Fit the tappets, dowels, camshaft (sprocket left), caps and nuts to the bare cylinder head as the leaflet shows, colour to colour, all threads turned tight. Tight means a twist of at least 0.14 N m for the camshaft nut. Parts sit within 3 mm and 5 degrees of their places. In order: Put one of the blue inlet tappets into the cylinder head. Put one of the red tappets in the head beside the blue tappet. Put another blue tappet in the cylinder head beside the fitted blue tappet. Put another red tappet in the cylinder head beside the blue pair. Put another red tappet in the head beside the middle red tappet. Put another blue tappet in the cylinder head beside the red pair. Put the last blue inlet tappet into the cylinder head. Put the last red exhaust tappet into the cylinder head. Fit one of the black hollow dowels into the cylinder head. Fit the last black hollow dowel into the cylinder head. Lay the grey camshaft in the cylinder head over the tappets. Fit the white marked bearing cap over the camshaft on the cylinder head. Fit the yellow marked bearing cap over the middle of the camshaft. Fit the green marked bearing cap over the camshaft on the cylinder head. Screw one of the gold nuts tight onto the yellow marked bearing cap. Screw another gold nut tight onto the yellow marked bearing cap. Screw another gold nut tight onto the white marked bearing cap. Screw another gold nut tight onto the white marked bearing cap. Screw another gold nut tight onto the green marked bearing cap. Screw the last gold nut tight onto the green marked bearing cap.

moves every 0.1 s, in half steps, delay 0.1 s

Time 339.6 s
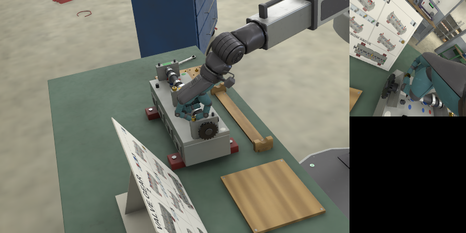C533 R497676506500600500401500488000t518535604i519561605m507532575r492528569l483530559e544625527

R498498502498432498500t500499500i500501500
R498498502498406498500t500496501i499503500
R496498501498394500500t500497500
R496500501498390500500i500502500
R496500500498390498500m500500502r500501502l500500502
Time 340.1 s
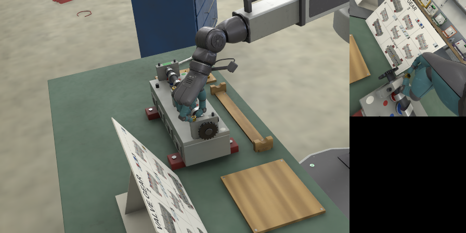C533 R497676506500600501437501422002t518531604i518564605m507533576r492528569l483530559e535624540

R496500500498390498500i500500501m500502506r500501503l500501505
R496500500498390498500t499500500i499499500m499503508r500500504
R498500498499390496500m499503508r500501503l500502508
R498502500499390496500m500501504r500501503
R498502500500398496500m500501503r500501503
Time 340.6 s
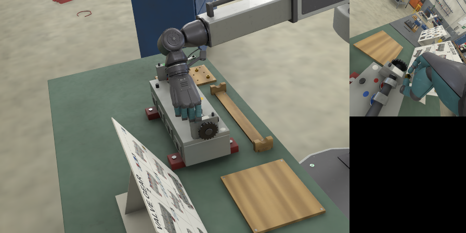C533 R496676505499600500537501407004t518531604i518564605m506535584r492529574l483531566e509625541

R498500500500436496500r499501503
Rl500501502
R500498502l500501502
Rl500501502
Rt500502500i500498500
R498500502500506500500t500505500i501495499
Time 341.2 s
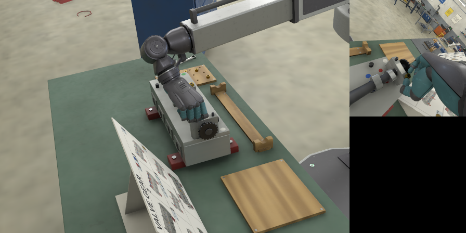C533 R496676505500600500569500427004t517531604i518564605m506536586r491531578l482532569e497625533

R498500502500512500500i501495499
R500500502500524500500i501495499
R500500502500540500500t500498499i500499499
R500500504500568500500t500501498i500497498m500500499r500500498l501500500
R500500504500594500500t502504497i501495497m500498496r501499496l501499497
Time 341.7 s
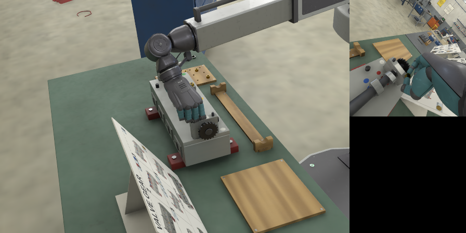C533 R496676505500600500554500416000t517534604i519560605m506536586r491531578l482532570e501625537

R499498506500608502500t501506497l501499496
R501498506500610502500t501506497i501494497m500498496r500499496l502499496
R501498504500610502500t501506497i501493497m500498496r500499496l502500496
R501498504500608504500m500499496r500499496l501500496
R503500504500610504500m500499496r500499496l501499496
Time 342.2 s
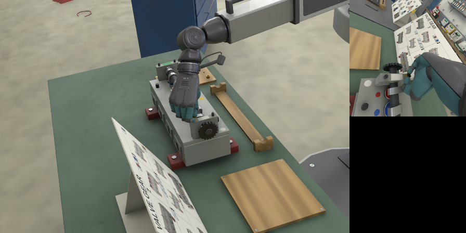C533 R496677505502600501460501408000t518535604i519559604m506534581r492530574l484531565e526625543

R504500502500608504500m500499496r500499496l500499496
R504498500500608504500m500499496r500499496
R502498500502602502500m500499496r500499496l500500498
R500498500502564502500t500505497m500499496r500499496l500501498
R500498500501522504500
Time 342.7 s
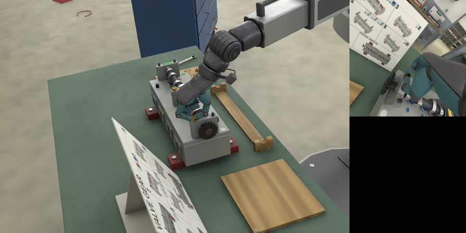C533 R497677506501600499401501486000t518536604i519559605m507532575r492528568l484530559e544625529

R500498502502504502500m500500497r500500497
hold
Rt500504498i501494497
R500498500500496500500t500501499i500498499m500500501r500500499
R500498500500490500500t500499500i500501500r500500501
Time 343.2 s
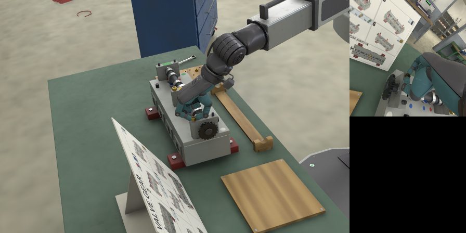C533 R497677506500600500400500496000t518536604i519559605m507532571r492528566l483531557e545625526

R500496502500480500500
R498496502500468500500t500499500
R498498502500436498500t500498500i500501500
R498500502500406498500t500496500i499502500
R496498501498394498500t500497500i499503500
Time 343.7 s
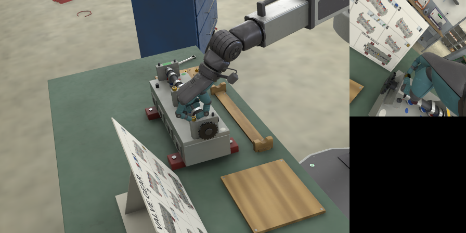C533 R497676506500600501406500466000t518534604i518562605m507532572r492528567l483531557e542624532

R494498501498392498500
R496500501498392500500m500500503r500500502l500500502
R496500501498390498500m500502508r500502505l499501505
R496500500499390496500i500500499m500501505r500501506l499500506
R496502498499390496500i500499499m500503509r499502508l499501507
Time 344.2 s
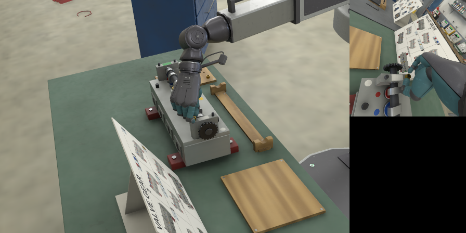C533 R497676505499600501481501402002t518531604i518565606m507532575r492528569l483531559e521624544

R498502500499390496500r499502506l500501506
R498500500499400496500m500503506l500501506
R498500502500438498500m499501503r500501502l500501505
Rm499501503
R500498502
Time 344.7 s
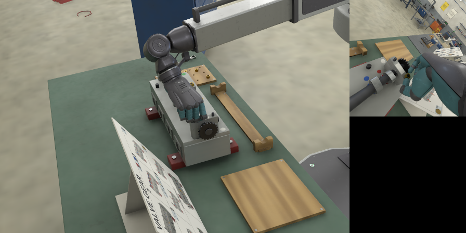C533 R496676505499600499564500424004t518531604i518564605m507535585r491531577l482532568e499625535

R500498502500500498500
Rt500502500i500498500m500501501l500500501
R498500502500504498500t500505500i501495499
R498500500500510500500
R500500500500518500500i501495499
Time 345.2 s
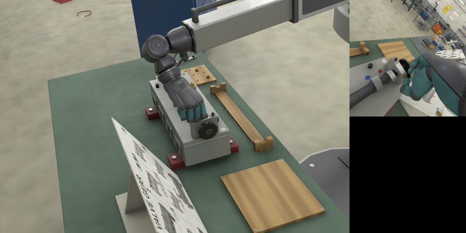C533 R496676505500600500565500424001t518533604i518562605m506536587r491531578l482532570e498625534

R500500502500532500500t500498500i500499500
R500500504500564500500t500501498i500498499m500500498r500500498l501500500
R500500504500594500500t501504497i501496497m500498496r500499496l501499496
R499500506500606502500t501506497i501495497m500498496
R499498506500610502500m500498496r500499496l502499496
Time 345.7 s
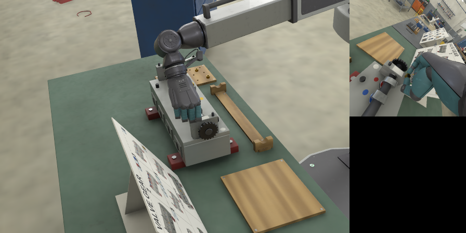C533 R496677505501600500522500402000t517534604i519559604m506536585r491531577l482532569e509625541

R501498504500608502500t501506497i501494497m501498496r500499496l502500496
R501500504500608504500m501498496r500499496l501500496
R504500502500610504500m500499496r500499496l501499496
R504498502500610502500i501493497m500499496r500499496l500499496
R502498500502608502500m500499496r500499496l500500496
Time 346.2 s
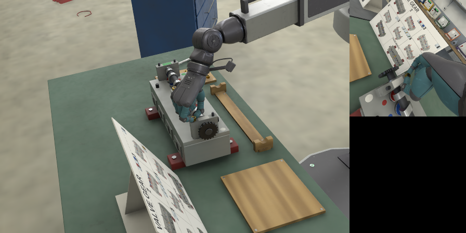C533 R496677506501600500426501433000t518536604i519559604m507533579r492529572l484531562e536625540

R502498500501602504500m500499496r500499496
R500498500501564504500m500499496r500499496l500500498
R500498500502522502500
Rm500500497r500500497
hold
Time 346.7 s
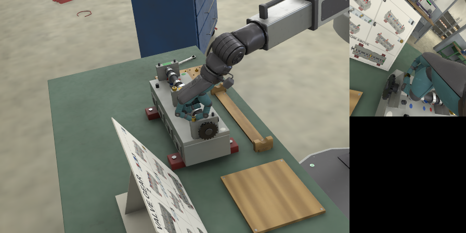C533 R497677506500600499400500496000t518536604i519559605m507531573r492528567l483531557e545625526

Rt501504498i501495497
R498498500500494500500t500501499i500498499m500500501r500499500
R498498500500486500500t500499500i500501500r500500501
R500496502500476500500
R498496502500460500500t500499500i500501500
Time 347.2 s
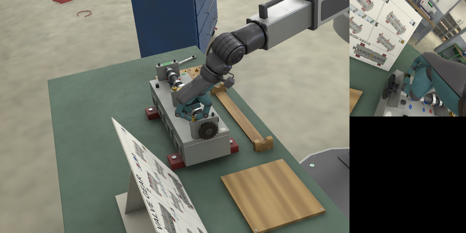C533 R497676506500600500400500491000t518535604i519560605m507532572r492528566l483531557e544625527

R498498502500432500500t500498500
R498498502500404498500t500496500i499503500
R496498503500394498500t500497500
R494500503498392500500i500503500
R494500501496390498500i500501500m500501505r500500503l500500502
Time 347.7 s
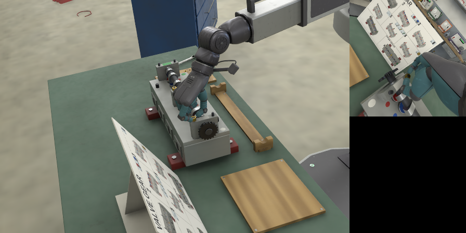C533 R497676505500600502430501428001t518532604i518564605m507532573r492528567l483531557e535624540

R496500500498390498500m500502509r500500504l499501509
R496500500498390498500m500503509r499502506l499501507
R498502498499390496500i500499500m499503508r500501504l500501506
R498502500500390496500m500501503r500501503l500501502
R498500500500398496500m500501503r500501503l500501502
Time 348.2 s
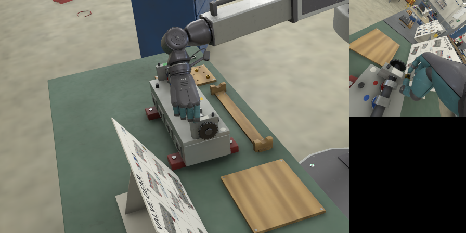C533 R496676505499600500527501404003t518531604i518565605m507534582r492529573l482531564e509625541

R498500502500436496500m500501503l500501502
Rr499502503l500501505
R500498502500496498500
Rm500501501r500501502l500500502
Rl500500501
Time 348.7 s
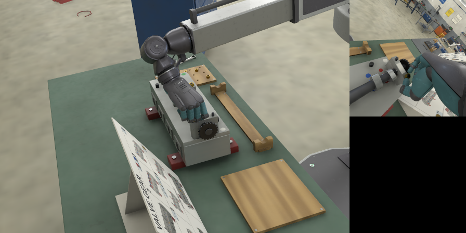C533 R496676505500600500570500428004t518531604i518564605m506536586r491531577l482532569e497625533

Rt500502500i500498499l500500502
R500500502500506500500t500505500i501495499
R500500502500514500500l500500501
R498500502500526500500i501495499
R498500504500540500500t500498500i499500500
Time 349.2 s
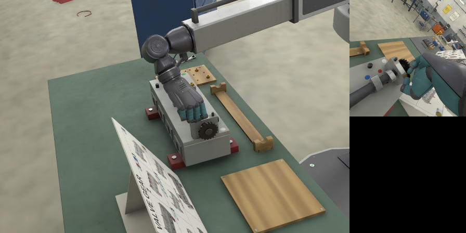C533 R496676505500600500564500423000t518534605i519560604m506536587r491532578l482532570e498625534

R500500504500568500500t500500498i500498498m500500499r500500498l501500500
R500500504500596500500t501503497i501495497m500498496r500499496l501499497
R499500506500608502500t501506497i501494497l502499496
R501498506500608502500m500498496r500499496
R501498504500608502500t501506497i501493497m500498496r500499496l502500496
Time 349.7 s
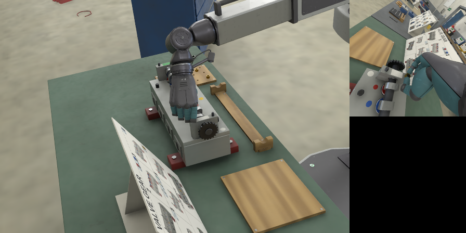C533 R496677505501600501490501401000t518535604i519559604m507535584r492531575l483531567e515625543

R501500504500610504500m500498496r500499496l501499496
R503500504500610504500t500506497m500499496r500499496l501499496
R504498502500608504500m500499496r500499496l501499496
R504500500500610502500m500499496r500499496l501500497
R502500500502602502500m500499496r500499496l501500497
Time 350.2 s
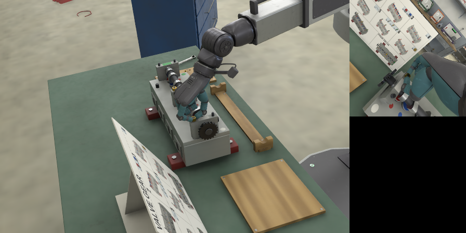C533 R497677506501600499409501458000t517536604i519559604m507533578r492529570l484530561e539625536

R500498500501564504500t501505497m500499496r500499496
hold
Rm500500497r500500496l500501499
R500498502502500500500
hold
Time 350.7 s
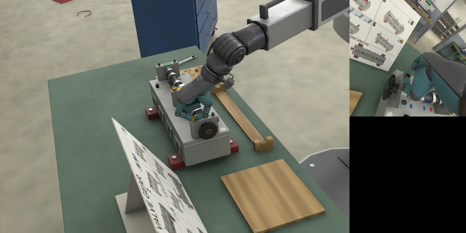C533 R497677506500600499400500496000t517536604i519559604m507532573r492528566l484530557e545625526

Rt501504498i501494497m500500499
R500498502500494500500t500501499i500498499r499500500
R500498500500486500500t500499500i500501500m500500501r500500501
R498498500500472500500
R498496502500456500500t500499500
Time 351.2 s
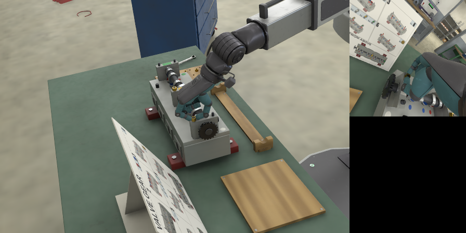C533 R497676506500600500401500488000t517535604i519561605m507532572r492528566l483531557e545625527

R498498504500430498500t500498500i500501500
R498498504500404498500t500496500i500503500
R496498501498394498500t500497500i500503500
R494498501498392498500
R494500501498390500500m500501504r500500503l500500503
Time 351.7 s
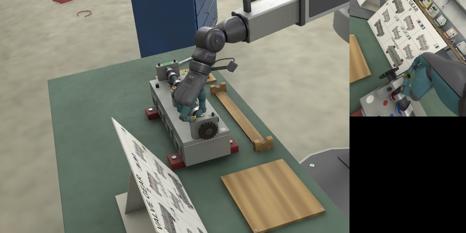C533 R497676505500600501439501421002t518531604i519564605m507532573r492528567l483531557e535624540

R496500500498388498500i499500500m500502509r500500505l499500505
R496500500499390496500m500503509r500500505l500499507
R496502500499392496500m500503509l499501508
R498502500499392496500r499503506l499501507
R500500500500398496500
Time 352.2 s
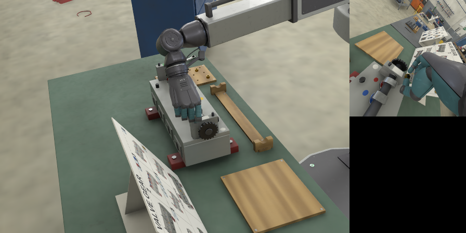C533 R496676505499600500539501408004t518531604i518565605m507535583r492529573l482531565e508625541

R498500500500438496500m499501502r499502504
R498498502500478498500l500501502
Rl501501502
hold
R500500500500502498500t500502500i500498499
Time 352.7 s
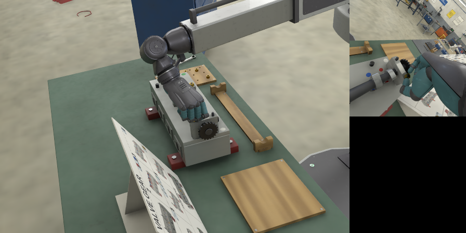C533 R496676505500600500571500430004t518531604i518565605m506536586r491531578l482532570e497625533

R500500502500508498500t500505500i501495499m500500501l500500501
R498500502500514500500
R498500502500526500500i501495499
R500500502500542500500t500497500i501495499
R500500504500570500500t500499499i500498499
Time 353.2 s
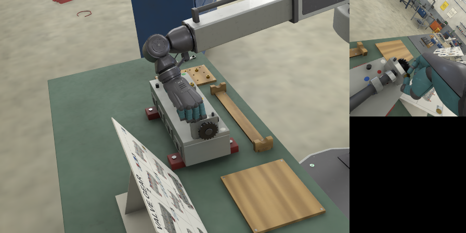C533 R496676505500600500559500419000t517535605i519560604m506536587r491531578l482532570e499625535

R499500506500596502500t501502497i500497498m500499497r500499497l501500498
R499500506500608502500t501507496i500496497m501498496r500499496l502499496
R499500506500610502500t501506497m501498496r500499496
R501500506500610502500t500507498i501494497m500498496r500499496l502500496
R501498504500610504500t500506498m500498496r500499496l502500496
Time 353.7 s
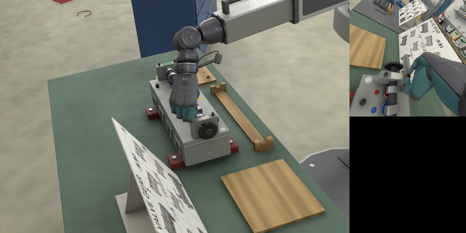C533 R496677505501600501470501405000t518535603i519559604m507534583r491530575l483531566e520625544

R501498504500610504500m500498496r500499496l501499496
R504500502500608504500i501493496m500499496r500499496l501499496
R504500502500608502500m500499496r500499496l500499496
R502498502502600502500m500499496r500499496
R500498502501562504500m500499496r500499496l500500498
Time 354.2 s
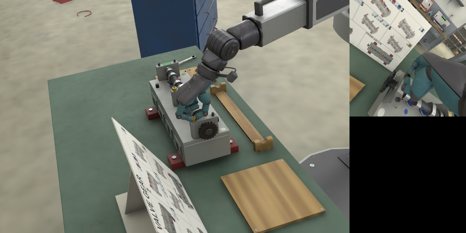C533 R497677506502600499403501477000t517536604i519560604m507532577r492529570l484530560e542625532

R500498502501522504500m500500496r500500496l500501499
hold
Rm500500497r500500497l500501499
Rt501504497i501495497
R500500502500494500500t500501499i500498499m500500501r500500499
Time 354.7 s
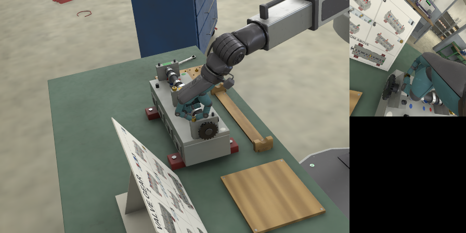C533 R497676506500600500400500496000t517536604i519559604m507532572r492528566l483531557e545625526

R500498502500486500500t500499500i500501500r500500501l500499501
R498496502500474500500
R498496502500460500500t500498500
R498498502500430498500i500501500
R498500502500404498500t500497500i500503500
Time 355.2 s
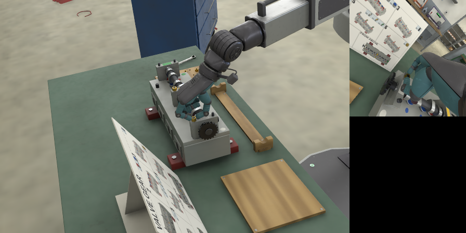C533 R497676506500600501405500469000t518534604i519561604m507532573r492528567l483530558e544625530

R496498501498394500500
R494498501498390498500i499502500
R494500501498390498500m500501503r500501502l500500502
R496500500498390498500m500502508r500502505l500501508
R496500500498390498500m500502508r500501506l500501507
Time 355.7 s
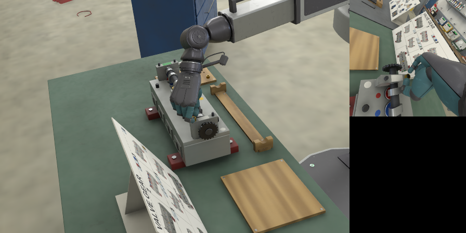C533 R497676505499600501477501403002t518532604i518564605m507532575r492529568l483530559e525624543

R496500500499390496500m500501505r500502505
R498502500499392496500i500499500m500501503r500501503l500501502
R498500500500400496500m499501503r500501503l500501502
R498500500500436496500r499501504l500501506
Rm500501503
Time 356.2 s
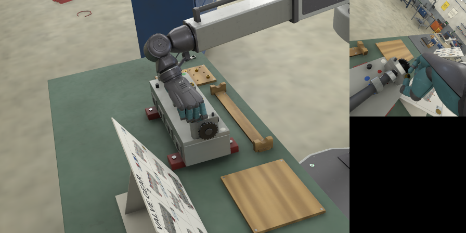C533 R496676505499600499567500426003t518532604i518564605m506534583r492531575l482531566e499625535

Rm500501503l500501502
R500498502l500501502
Rt500502500i500498500m500502502
R498500502500506500500t500505500i501495499
R498500502500514500500l500500501
R500500502500526500500i501495499
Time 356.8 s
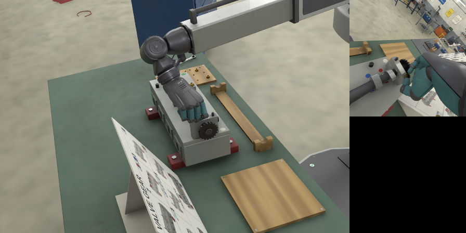C533 R496676505500600500569500427001t518533604i518562605m507536586r491532579l482532570e497625533

R500498504500540500500t500498499i500499499
R500500504500570500500t500501498i500497498m500499499r500499497l501500499
R500500504500596502500t501504497i501495497m500498496r501499496l501499496
R499498506500606502500t501506497l502499496
R501498506500610502500t501506497i501494497m500498496r500499496l502499496
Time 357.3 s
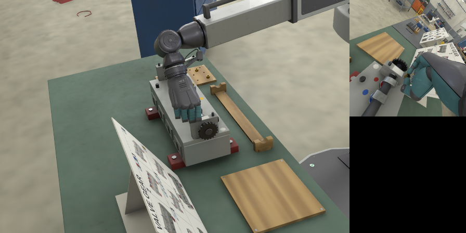C533 R496677505500600501522500402000t517534604i519559604m507536585r491531577l482532569e509625541

R501500504500610502500t501506497m500498496r500499496l501499496
R501500504500610502500m500498496r500499496l501499496
R501500504500610504500m500499496r500499496l501499496
R504500502500610504500m500499496r500499496l501500497
R504500500500608504500i501493497m500499496r500499496l500500497
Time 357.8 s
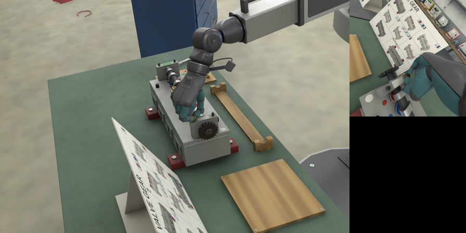C533 R496677506502600500426501433000t518536603i519559604m507533579r492530572l484530562e535625540

R502498500501602504500m500499496r500499496
R500498500501562504500m500499496r500499496l500500498
R500498502502522502500m500500496r500500496l500501499
R500500502502504500500
Rm500501498r500500497l500501499
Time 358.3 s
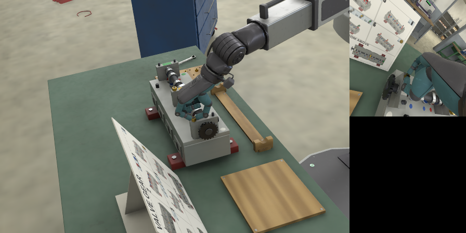C533 R497676506500600499400500496000t518536604i519559604m507532573r492528567l483530558e545625526

Rm500501498r500500497
Rt500504498i501495497
R500500502500496500500t500501499i500498499m500499500r500501500
R500498502500490500500t500499500i500501500m500499501r500500501l500500501
R500498500500482500500
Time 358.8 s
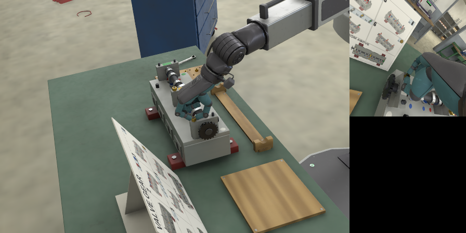C533 R497676506500600500400500494000t518536604i519560604m507532571r492529565l483531556e545625526

R498498502500470500500t500498500m500500501
R498498502500438498500i500501500
R498498502500408498500t500496500i499502500
R496498501498394500500t500497500i499503500
R494498501498392500500
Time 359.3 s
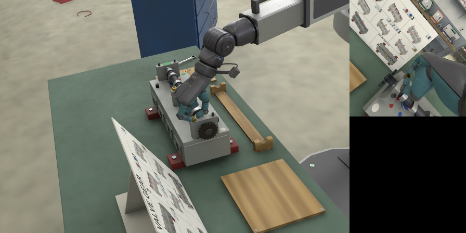C533 R497676506500600501419501441000t518533604i518563605m507532572r492529566l483531557e540624536

R494498501498390498500i500501500m500500502r500500501l500500502
R496500500498390498500m500500506r499501505l500500505
R496500500498390498500m500502510r499501506l500500509
R496502500499390496500m500502507l500500505
R498502500499390496500m500502505r500501503l500500506
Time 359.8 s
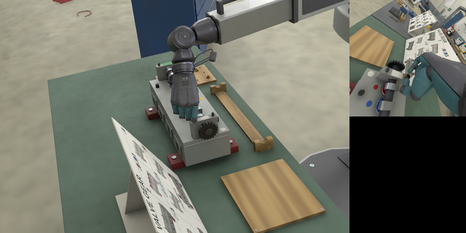C533 R496676505499600501511501401002t518531604i518564605m507533579r491530572l483531563e516624543

R498500500500398496500m499501503r500501503l500500505
R498498500500438496500m499501503r500501503
R498498502500478496500m500501503r500501503
Rm500501503l500501502
Rm500501503r500500501
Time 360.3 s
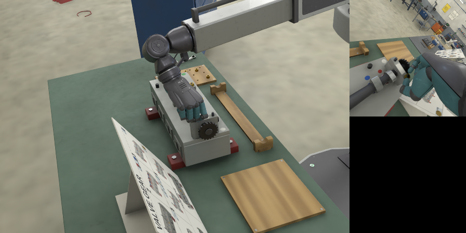C533 R496676505500600500565500424003t518531604i518564605m506534584r491531577l482531568e498625534

Rt500502500i500498499m500502502l500502502
R498500500500504500500t500505500i501495499
R498500500500508500500
R500500502500518500500i501496499
R500500504500530500500t500497500i501496499
R500500504500562500500t500499499i500498499
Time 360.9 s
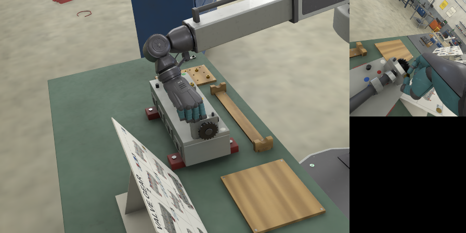C533 R496676505500600500559500419000t518535604i519560604m507536586r491531578l482532570e499625535

R500500504500594502500t501502498i500496498m500499497r500499497l501499498
R499500506500606502500t501506497i500496497m500498496r500499496l501499496
R499500506500610502500m500498496r500499496l502499496
R500500504500608502500t500507497i501494497m500498496r500499496l502499496
R501500504500610504500m500498496r500499496l501500496
